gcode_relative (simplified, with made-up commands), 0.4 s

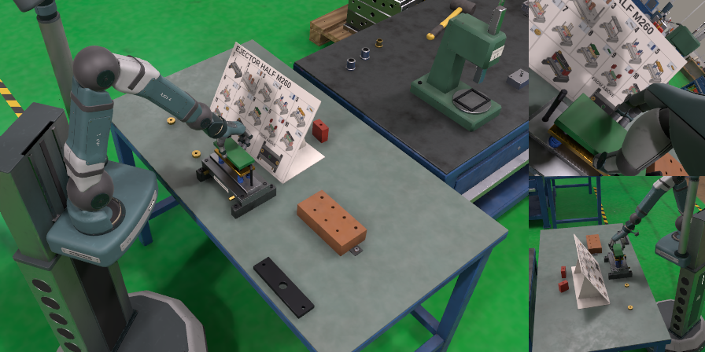R 296 382 166, 0 1 -100, 56 83 1, 50, tips 16 15 124, 24 79 126, 6 79 125. Base. Camera 809 -815 1411, -23 65 -72, 95 32 -1

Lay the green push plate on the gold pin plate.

G91 G1 X-0.2 Y0.0 Z-6.4 A0.0 B0.0 C0.0 S34.9
